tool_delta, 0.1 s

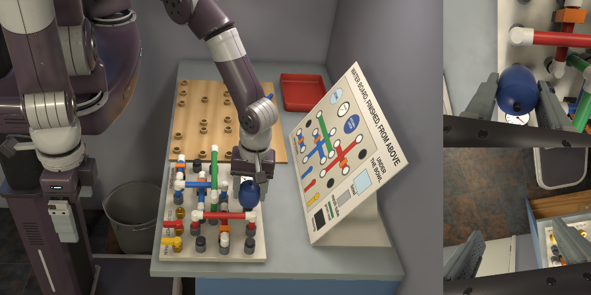R -232 581 522, 0 100 0, -1 0 100, 94. L 93 740 739, 0 100 1, -99 0 11, 51. Base. Camera 828, 2 63 77, 100 -4 0

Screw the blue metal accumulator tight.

R500500500 L500500500500500558490 B500500500
